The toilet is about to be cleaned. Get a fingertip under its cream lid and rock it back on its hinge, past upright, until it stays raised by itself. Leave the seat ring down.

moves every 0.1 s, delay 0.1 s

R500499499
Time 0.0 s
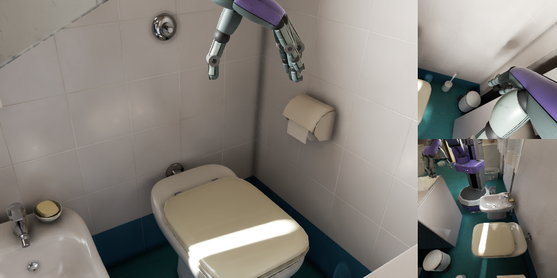C530 R517549382500600500600500507093t515490622i521603619m504605623r487605619l472601598e472508361

Rt507504501i500503499m500501500
Rt534523501i501509496m500510498r500504498
R499499499t556553489i503523487m500522492r498514493l497504497
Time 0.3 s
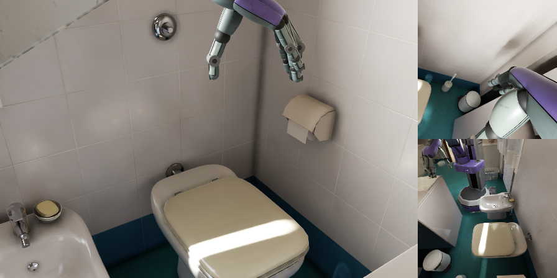C530 R517549382500600500600500507093t515490622i521603619m504605623r487605619l472601598e472508361

Rt552579469i505530479m500531485r497523486l494509493
Rt516587455i504526478m501530481r496529478l491515487
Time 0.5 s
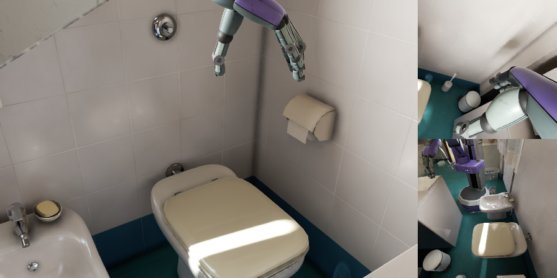C530 R517549382500600500600500507089t548510623i522613615m504615621r487610617l471602598e472508361

Rt489565461i503515485m501520485r497520483l491515485
Rt482534479i501503497m500511491l495506493
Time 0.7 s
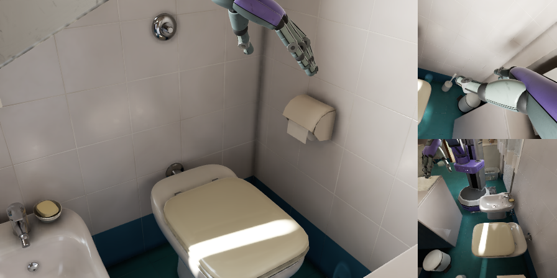C530 R517549382500600500600500507064t578551605i525630603m504631613r485623610l467608594e472508361

Rt489512494i500498503m500504497r499505494l498502498
Rt495497506i501492508m500478516r500493506l500498502
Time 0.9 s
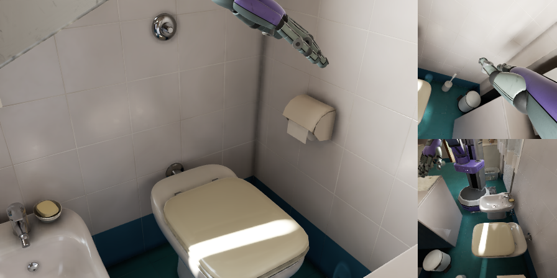C530 R517549382500600500600500507029t565598577i527639594m505645602r483638597l461618584e472508361

Rt489489514i502487512m500424520r502454523l502478515
Rt481483516i502479516m501392487r506406508l511438515
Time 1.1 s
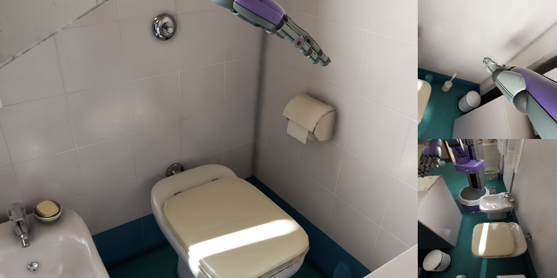C530 R517549382500600500600500507025t561599578i527635598m504643605r483638596l461617585e472508361

Rt474484511i502484511m501409457r508402473l517420490
Rt481491504i501488507m501455458r508433455l516435469
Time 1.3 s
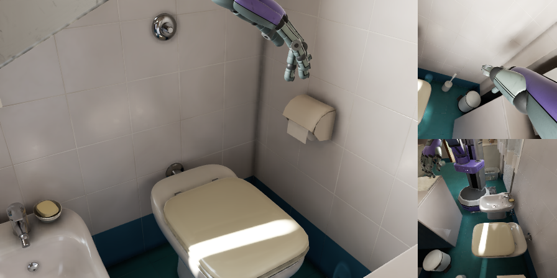C530 R517549382500600500600500507006t555593587i528628605m504599624r484613613l462606594e472508361

Rt491496501i500492504l511470467
Rt498497501m500497491l506493484
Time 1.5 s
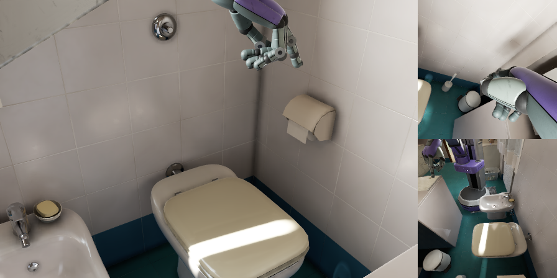C530 R517549382500600500600500507000t535582594i529615613m505532584r491532587l475537586e472508361

Rt500497502m500498493r500498492l503498493
R499506500502500501500t500497501r500500495l502499495
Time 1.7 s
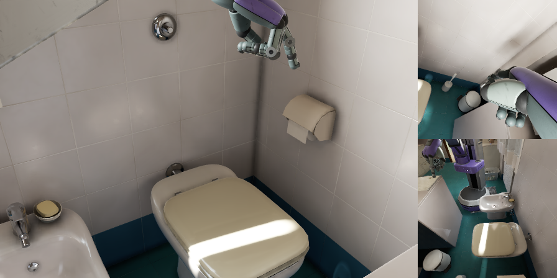C530 R517549382500600500600500507000t533581594i529611615m505530580r492527574l480530570e472508361

R497517501504500503500t500498500r500500495l501499496
R495531503507500506500r500500498
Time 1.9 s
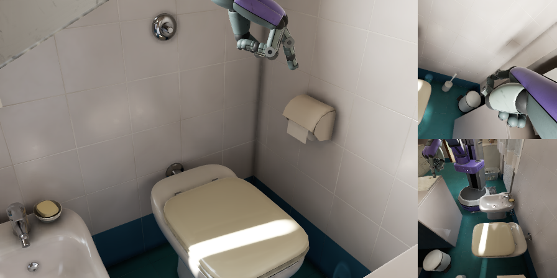C530 R517550383499600500600501507000t533579595i529610616m505529575r492526571l481529567e472509361

R493542505509500509500l501500499
R490551506512500512500l501500499
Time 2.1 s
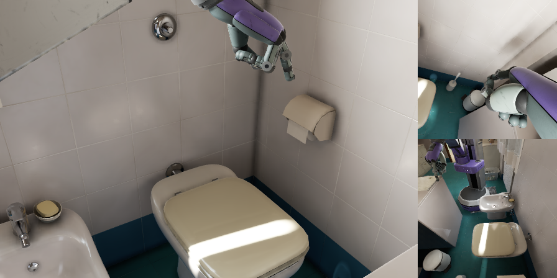C530 R516555383496600504600504508000t533578595i529610616m505529574r492526569l481529565e472513360

R488555506513501513500t499500500
R488554506514502513500
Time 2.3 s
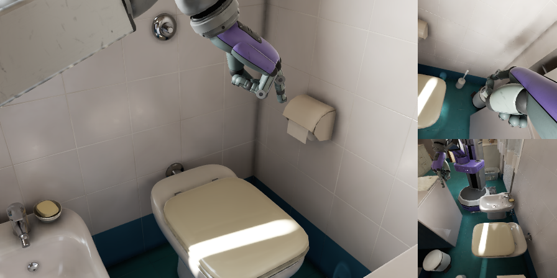C530 R514566385488599512599511508000t533578594i529610616m505529574r492526569l481529565e474521358

R487553507515504514500
R487550506515505515500
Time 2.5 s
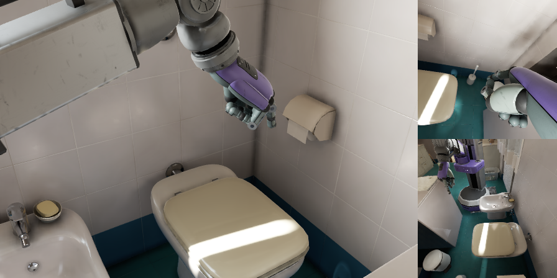C530 R511577387480596521598519508000t533578594i529610616m505529574r492526569l481529564e475530355

R487547505515505514500
R487543506515506514500
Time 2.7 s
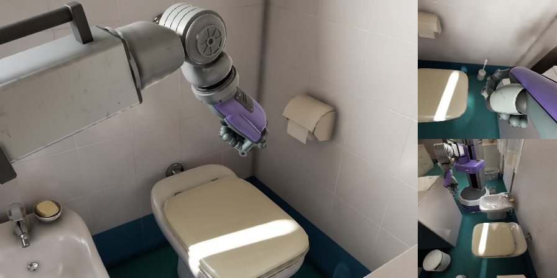C530 R508587389471590532596528507000t532578594i529610616m505529574r492526569l481529564e476539352

R488540505514507514500
R489537505513508514500
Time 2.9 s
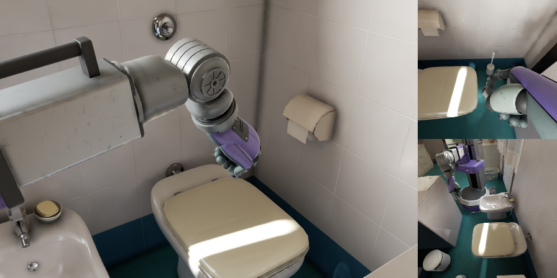C530 R505596391464583542593536507000t532578594i529610616m505529574r492526569l481529564e476548350

R489536504513508513500
R490533504513509513500
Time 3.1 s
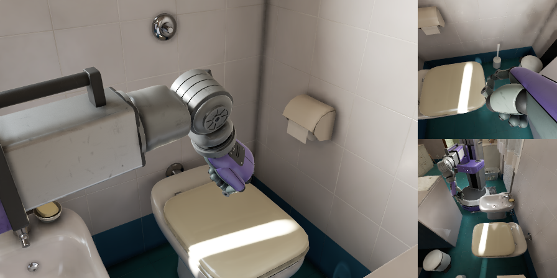C530 R503603392459575551589545506000t532578594i529610616m505529574r492526569l481529564e477555347

R491531504513509513500
R492530504513510514500
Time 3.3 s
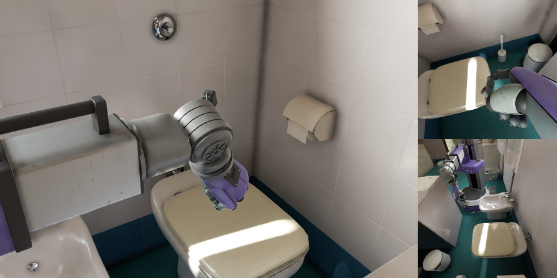C530 R501610393456567560585552505000t532578594i529610616m505529574r492526569l481529564e477563345

R493529504512510514500
R495527503511511514500
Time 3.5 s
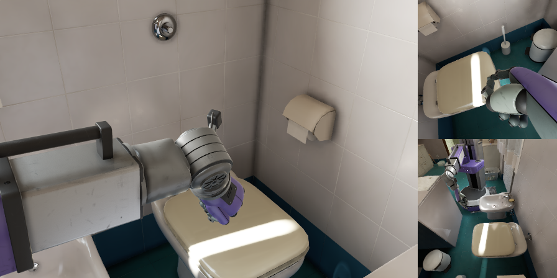C530 R499616395454557568580559505000t532578594i529610616m505529574r492526569l481529564e477571343

R496525502511511513500
R496525502511511513500
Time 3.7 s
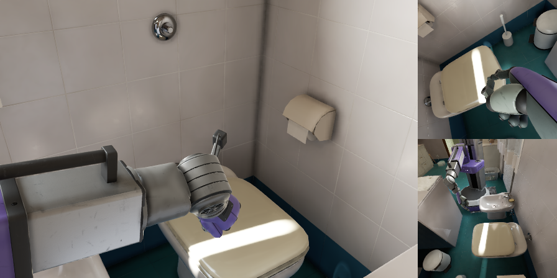C530 R498621396454546576575567504000t532578594i529610616m505529574r492526569l481529564e477578341

R497524502511512513500
R498524502510512513500
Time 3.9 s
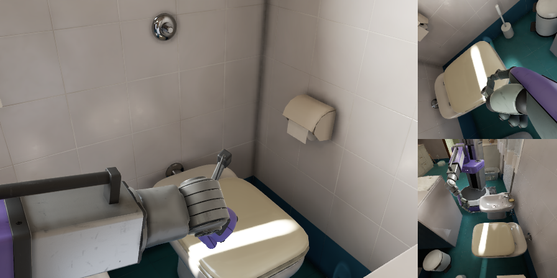C530 R497626397457536583569573504000t532578594i529610616m505529574r492526569l481529564e477584339

R498523501509512513500
R499523501509513513500
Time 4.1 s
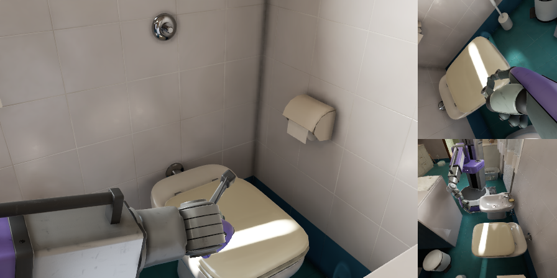C530 R497631398461526588562578504000t532578594i529610616m505529574r492526569l481529564e476591338

R500523500509513513500
R500524500509513513500
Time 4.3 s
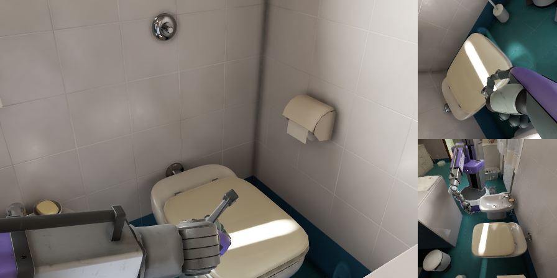C530 R497635398467517593555584504000t532578594i529610616m505529574r492526569l481529564e475597337

R501524499509513513500
R501524499508514513500
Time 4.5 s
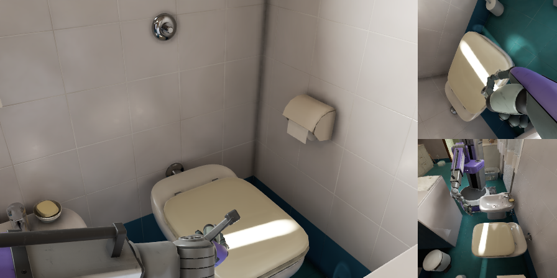C530 R498639398472510596549587505000t532578594i529610616m505529574r492526569l481529564e474604336

R501524499508514514500
R501525499507513514500
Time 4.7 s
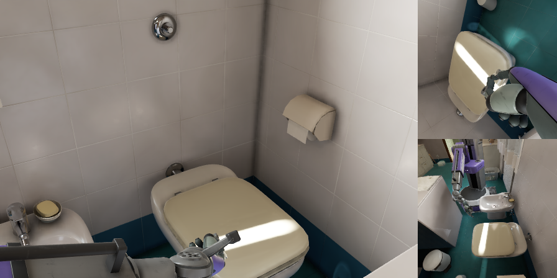C530 R498644398483500599540591507000t532578594i529610616m505529574r492526569l481529564e472610335

R502526498507513513500
R501527498507514513500
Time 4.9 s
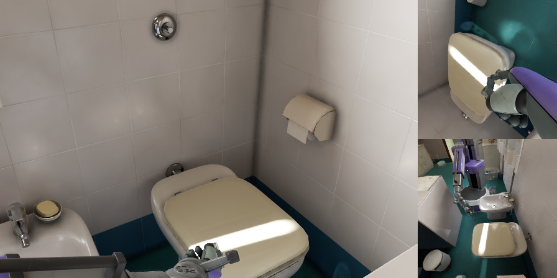C530 R499649398493494600531595508000t532578594i529610616m505529574r492526569l481529564e471616335

R501527498507514514500
R500527497506514514500
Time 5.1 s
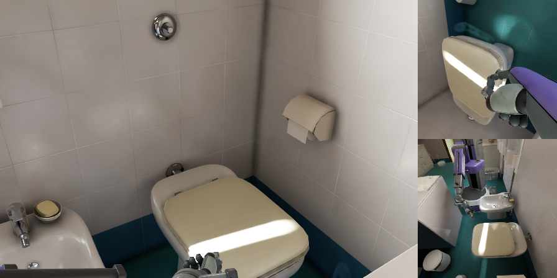C530 R500655398503489599524597511000t532578594i529610616m505529574r492526569l481529564e469622334

R500525497505513512500
R499522498504511510500
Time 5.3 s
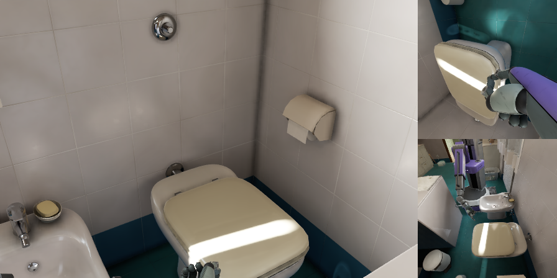C530 R500660398514485598515598513000t532578594i529610616m505529574r492526569l481529564e467627334

R500518499503509509500
R499512499502506506500
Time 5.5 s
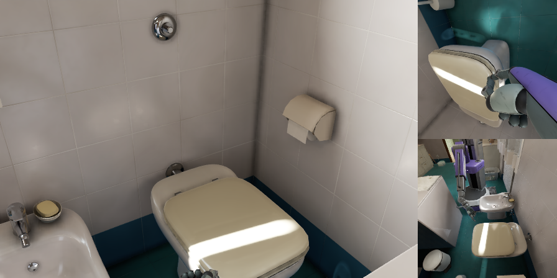C530 R500665397523483596509598515000t532578594i529610616m505529574r492526569l481529564e465632335

hold
hold
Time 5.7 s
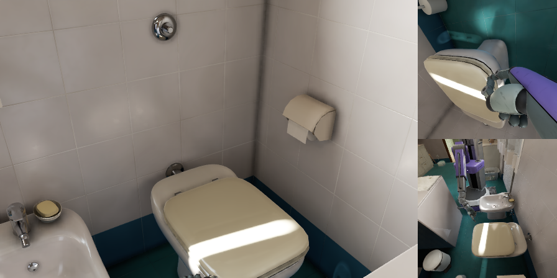C530 R501668397528483594505598517000t532578594i529610616m505529574r492526569l481529564e464634335

hold
R500499499
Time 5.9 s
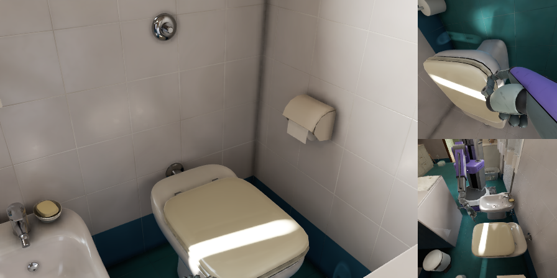C530 R501668397529483594505598517000t532578594i529610616m505529574r492526569l481529564e464635335

hold
R500498499
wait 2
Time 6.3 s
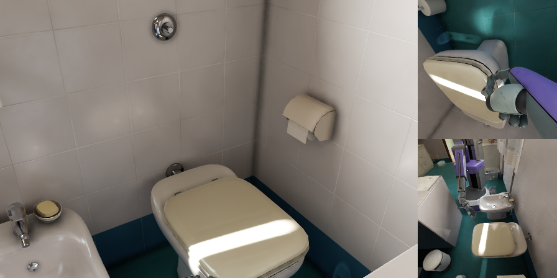C530 R501668397529483594505598517000t532578594i529610616m505529574r492526569l481529564e464634335

hold
R504504503
R507510507501500501500
